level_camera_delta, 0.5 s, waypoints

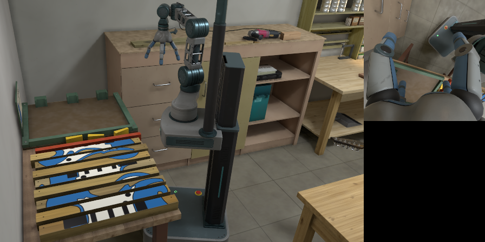R -77 641 1894, 0 100 0, -2 0 -100, 160, tips 0 -93 158, 93 0 158, 0 93 158, -93 0 158. Base. Camera 1770, 3 49 87, 100 -6 0

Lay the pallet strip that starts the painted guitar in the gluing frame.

R501500500i500500500r500500500 B523501530
